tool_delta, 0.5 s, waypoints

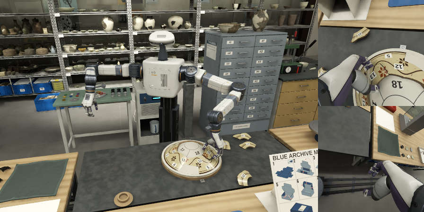R -458 636 1376, 11 94 33, -31 35 -89, 49, tips 15 15 124, 24 79 125, 6 79 125, -10 40 66, -22 39 59. L 285 769 1072, -44 88 19, -73 -47 49, 55, tips 15 -10 125, 24 -80 125, 7 -80 126, -10 -43 56, -22 -42 51. Base. Camera 849, -1 40 92, 100 2 0

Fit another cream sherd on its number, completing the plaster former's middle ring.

R500500500500500500499t500500500i500500500m500500500r500500499l500500500 L500500500500500500507t500503500i500497500m500496500r500500500l500500500 B500500500
